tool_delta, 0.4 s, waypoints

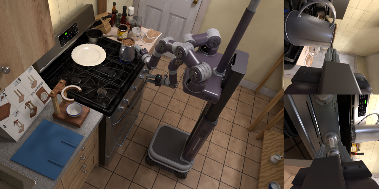R 248 1501 1471, -90 20 37, -19 -98 6, 44. L 124 1250 1550, -52 1 86, -2 -100 0, 6. Base. Camera 2355, 10 76 65, 99 -13 0

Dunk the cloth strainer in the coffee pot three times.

R500500500 L500503499499500501495 B500500500
